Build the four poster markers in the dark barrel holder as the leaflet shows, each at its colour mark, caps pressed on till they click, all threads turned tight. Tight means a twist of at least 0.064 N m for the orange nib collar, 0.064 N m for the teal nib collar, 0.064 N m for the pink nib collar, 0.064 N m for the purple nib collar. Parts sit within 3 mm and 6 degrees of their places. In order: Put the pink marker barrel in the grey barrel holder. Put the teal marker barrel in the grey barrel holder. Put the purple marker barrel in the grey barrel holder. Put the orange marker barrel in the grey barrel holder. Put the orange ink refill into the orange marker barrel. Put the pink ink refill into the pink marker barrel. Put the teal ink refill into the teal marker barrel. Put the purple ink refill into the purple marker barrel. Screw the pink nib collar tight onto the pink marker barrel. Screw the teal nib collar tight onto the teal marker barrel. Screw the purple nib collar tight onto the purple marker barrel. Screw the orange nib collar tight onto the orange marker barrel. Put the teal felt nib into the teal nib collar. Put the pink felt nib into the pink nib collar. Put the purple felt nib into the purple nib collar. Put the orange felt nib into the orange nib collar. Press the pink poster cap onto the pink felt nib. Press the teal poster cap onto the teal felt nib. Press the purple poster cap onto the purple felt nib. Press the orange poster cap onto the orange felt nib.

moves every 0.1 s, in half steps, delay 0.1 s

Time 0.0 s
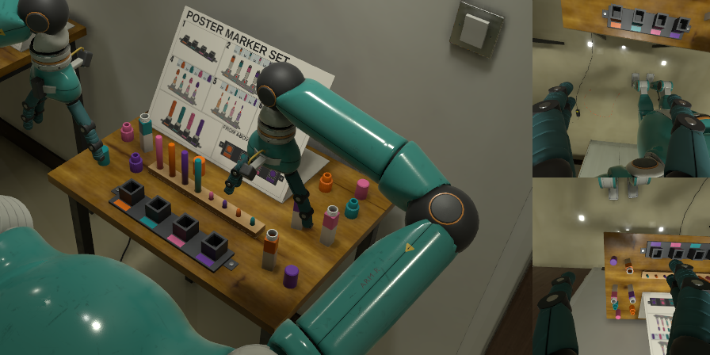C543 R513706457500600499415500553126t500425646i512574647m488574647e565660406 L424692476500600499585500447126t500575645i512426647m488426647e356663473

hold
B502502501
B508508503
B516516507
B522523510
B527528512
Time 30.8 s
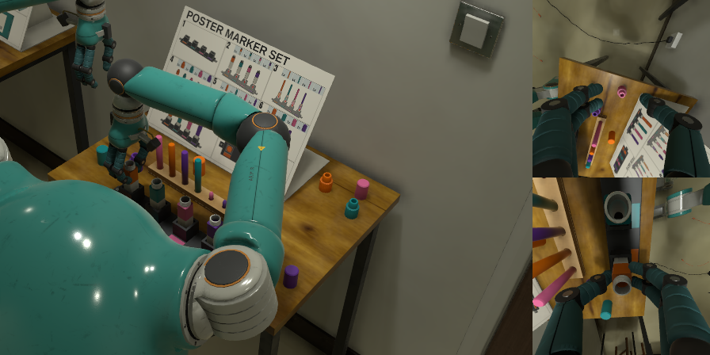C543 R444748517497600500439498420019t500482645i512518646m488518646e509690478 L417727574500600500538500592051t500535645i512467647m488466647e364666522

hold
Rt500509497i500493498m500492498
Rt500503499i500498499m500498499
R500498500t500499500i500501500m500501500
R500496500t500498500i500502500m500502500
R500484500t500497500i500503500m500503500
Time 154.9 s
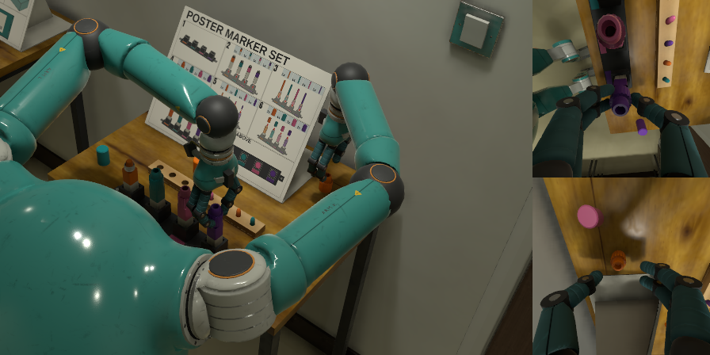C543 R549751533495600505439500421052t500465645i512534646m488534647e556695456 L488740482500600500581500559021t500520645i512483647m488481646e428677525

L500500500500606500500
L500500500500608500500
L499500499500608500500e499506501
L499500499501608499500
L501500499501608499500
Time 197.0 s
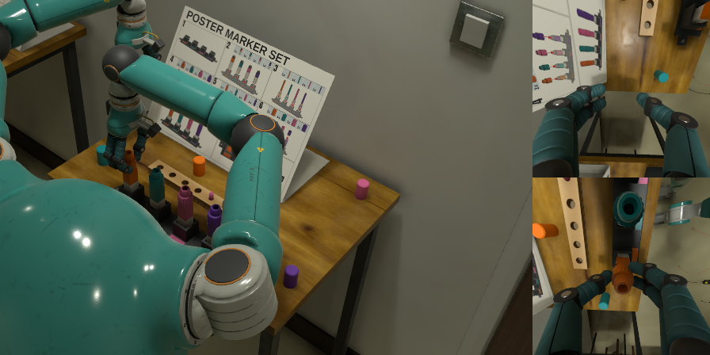C543 R444741518500600500440500420021t500481645i512518646m488520647e506691478 L439727570500600500439500421043t500531646i512471647m488471647e377682530

R500500500500598503500e501498501
R501500499500598503500
R501500499500596500500
R501500499500596500500
R499500499499596501500
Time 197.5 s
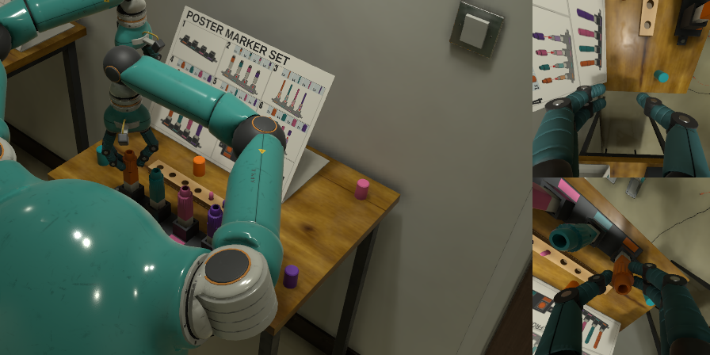C543 R444741517500600501400500499021t500481645i512517646m488520647e507692478 L439726570500600500439500421043t500531646i512471647m488471647e377682530

R499500499499596501500e500500500
R499500499500596500500
R500500500500596500500
R499500499499592501500
R500500500500576500500
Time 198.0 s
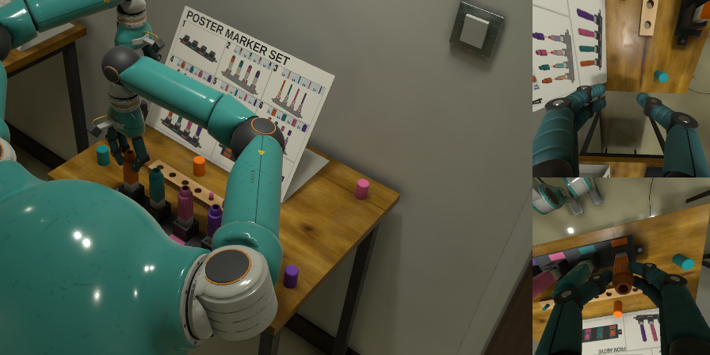C543 R444741517500600500439500579021t500481645i512517646m488520647e506693478 L439727570500600500439500421043t500531646i512471647m488471647e377682530

R500500500500558500500
R499500499501550501500e503496500
R499500499501548501500
R500500500500548500500
R499500501500548500500
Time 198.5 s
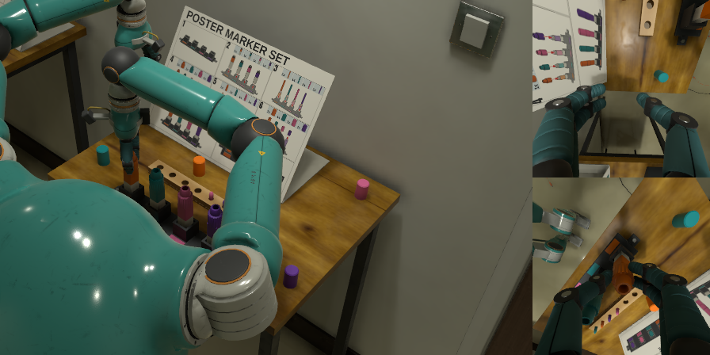C543 R444741517500600501493499600021t500481645i512517646m488520647e506693478 L439726570500600500439500421043t500531646i512471647m488471647e377682530

R499500501500548500500
R500500500500548500500
R500500500500548500500
R500500500500544500500
R500500500500500500500
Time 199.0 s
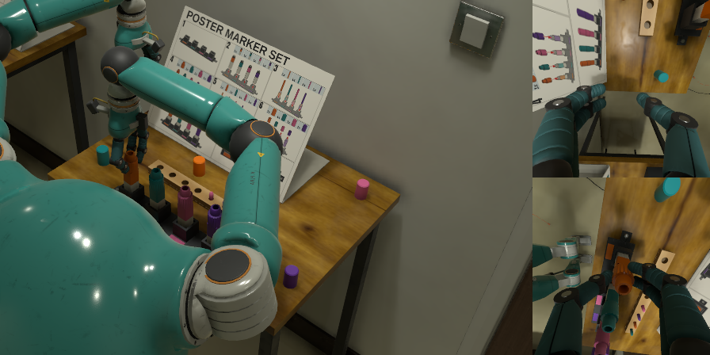C543 R443741517500600500538500593020t500481645i512517646m488520647e506694478 L439727570500600500439500421043t500531646i512471647m488471647e377682530

hold
hold
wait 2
Rt500511496 Lt500499500i500502500m500501500
Rt500505498i500496499m500494498 Lt500495500i500506500m500505500
R500498500t500499500i500501500m500501500
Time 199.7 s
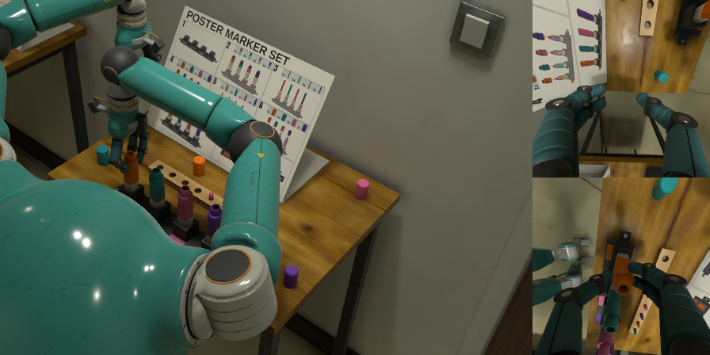C543 R443741517500600500538500593021t500481645i512517646m488520647e506694478 L439727570500600500439500421042t500530646i512471647m488471647e377682530

Rt500499500i500502500m500502500 Lt500495500i500506500m500505500
R500496500t500498500i500503500m500503500 Lt500499500i500502500m500501500
R500482500t500497500i500504500m500504500 Lt500495499i500504499m500504499
R500466500t500491500i500509500m500508500 Lt500497500i500502500m500503500
R501448499500496500500t500488500i500513500m500510500e500460500 Lt500495499i500504499m500504499
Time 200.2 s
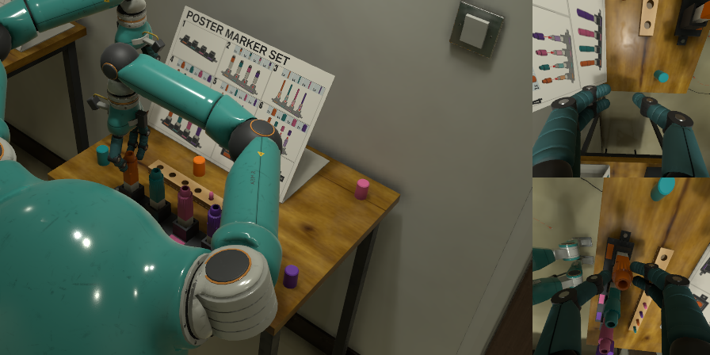C543 R443738517500600500538500593029t500477645i512521646m488524647e505693478 L439727570500600500439500421028t500523645i512478647m488477646e377682530

R510440498500490500500e507442499 Lt500500501i500500501m500501500
R544454498500474500500e540458494 Lt500501500i500499500
R581476498500458500500e573474488
R605494499500452500500t500499500e592482481
R616498499500452500500e600494472 L504500496
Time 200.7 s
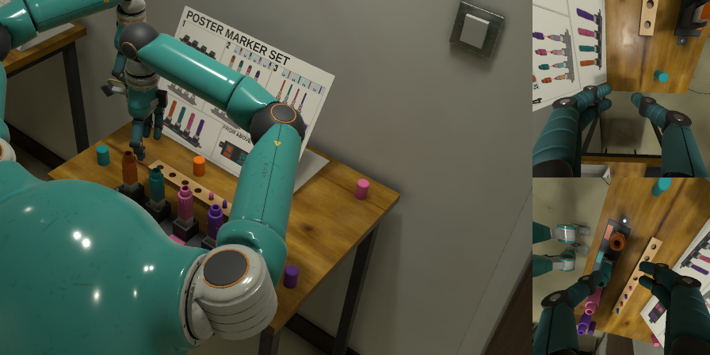C543 R456727517500600501515499599050t500466645i512533646m488533647e514683477 L439727570500600500439500421026t500523645i512479647m488479646e377682530

R619504499499452499500 L517508480
R617508497499454499500 L538514461
R619508499499452499500 L559520440
R619512499499452499500 L571526424
R616514499500450500500 L575530417
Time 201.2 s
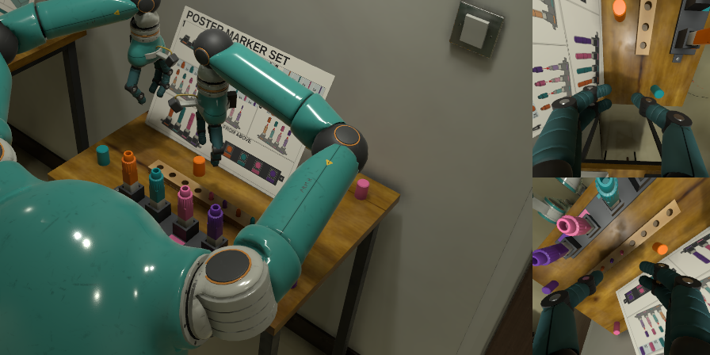C543 R489729516500600500469500595050t500466645i512533646m488533647e540685467 L449730559500600500439500421027t500523645i512479647m488479646e380683531

R615516500500448500500e565506451 L578530417
R613516502499446499500 L578530417
R615520503500442497500 L580530416
R613526504501438499500 L580532418
R615528506500434500500 L580530418e576512496
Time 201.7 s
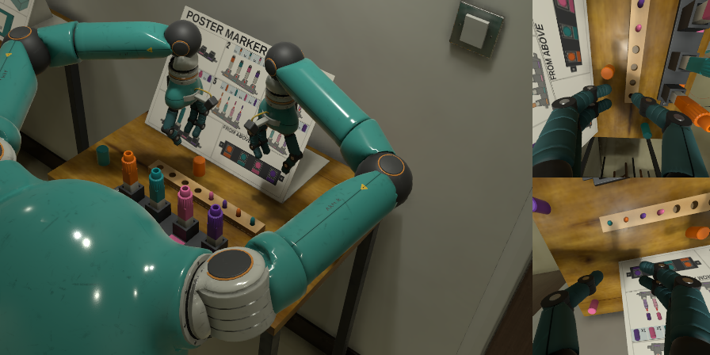C543 R521734516500600500426500567050t500466645i512533646m488533647e557688454 L470739536500600500439500421027t500523645i512479647m488479646e395688533

R612532511500426497500 L581530417e581510492
R606536517500422497500 L580530418
R605546527499422499500 L580532418
R601546537501430499500 L577528421
R588544539501452499500 L571526427
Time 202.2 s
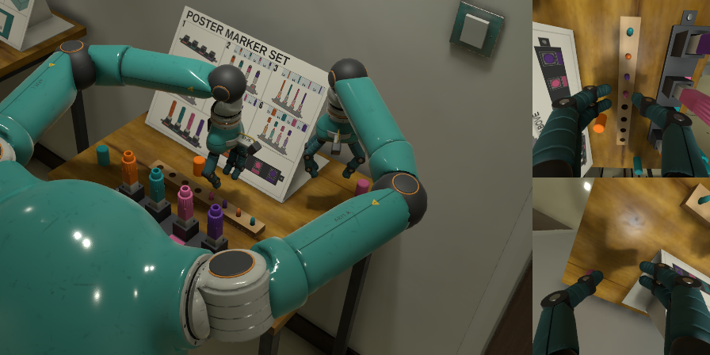C543 R551744521499600499400499504050t500466645i512533646m488533647e563692448 L493747514500600500439500421027t500523645i512479647m488479646e418692530

R574534539501476499500 L564522434
R557524533 L548516449
R541514524 L531510466
R520506514 L515506484
L504504496
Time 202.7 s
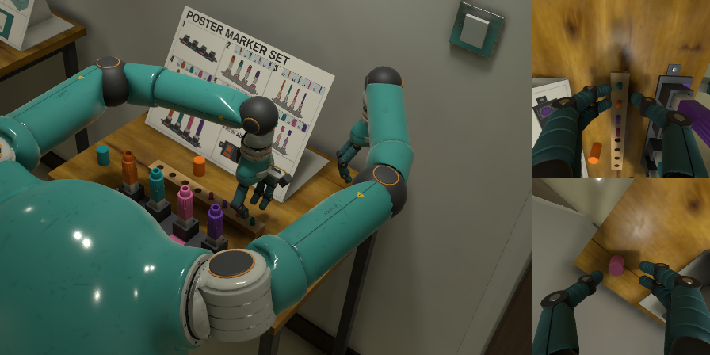C543 R568752528499600500401499487050t500466645i512533646m488533647e557695455 L506752499500600500439500421027t500523645i512479647m488479646e435695522

hold
hold
hold
L497510506t500496500i500505500m500504500
L496520510
L496526510t500496500i500505500m500504500
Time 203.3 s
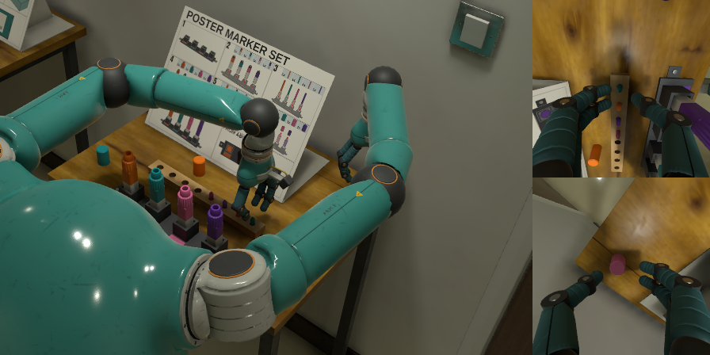C543 R568752529500600500401500487050t500466645i512533646m488533647e556695455 L506753500500600500439500421025t500522645i512479647m488480646e436696522

L497526506t500496500i500505500m500504500
R500500500500498500500 L499522504t500496500i500505500m500504500
L500518503t500496500i500505500m500504500
L500514500t500496500i500505500m500504500
L500510500t500496500i500505500m500504500
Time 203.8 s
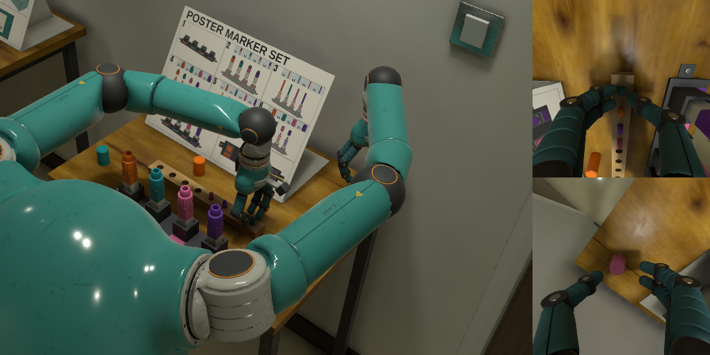C543 R568752529500600500401500487050t500466645i512533646m488533647e556695455 L506759501500600500439500421012t500515645i512487647m488486646e435700523

L500506500t500496500i500505500m500504500
Lt500496500i500505500m500504500
Lt500501500i500500499m500504500
Li500500499m500504500
Lm500504500
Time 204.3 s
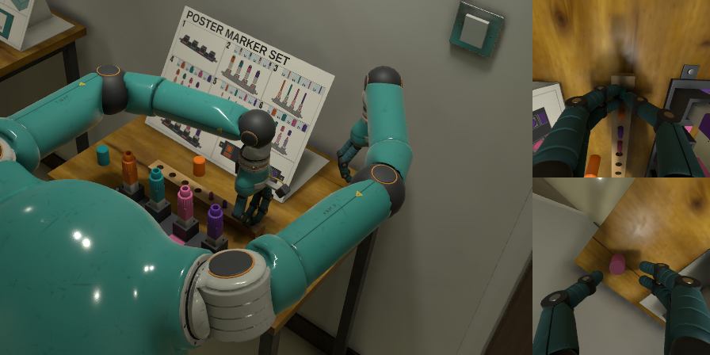C543 R568752529500600500401500487050t500466645i512533646m488533647e556695456 L506760501500600500439500421004t500512646i512491647m488491646e435700523

Lt500496499i500505499m500501499
Lt500494499i500506499m500501499
hold
hold
hold
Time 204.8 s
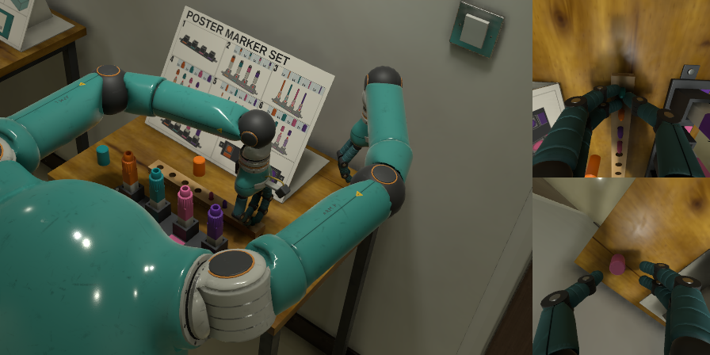C543 R568752529500600500401500487050t500466645i512533646m488533647e556695456 L506761501500600500439500421001t500511645i512491647m488495646e435700523

L500486500t500496498
L497466500
L490442502
L476426505t500497499i500507497
L448422508501500499500
